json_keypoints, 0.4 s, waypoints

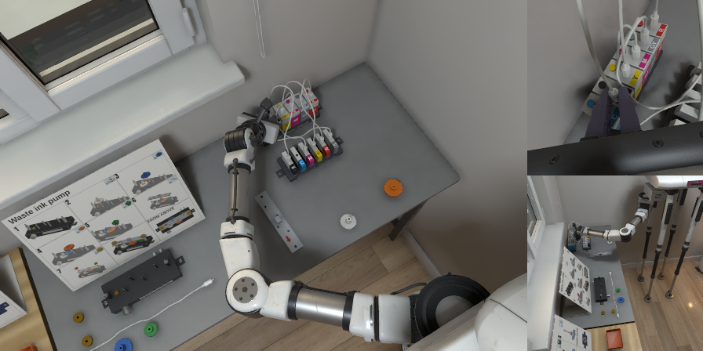R 896 -2 126, 45 -57 -69, -78 -62 1, 11. Base. Camera 309 246 1245, 37 -12 -92, -49 -87 -8
{"arm": {"points": [841.9, 66.8, 208.5, 907.8, 7.8, 126.0, 883.7, -11.3, 126.2]}, "base": [0.0, 0.0, 0.000]}

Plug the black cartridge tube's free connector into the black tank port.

{"arm": {"points": [830.6, 58.5, 208.2, 892.4, -3.8, 125.6, 876.5, -16.3, 125.8]}, "base": [-0.1, 0.1, 0.000]}
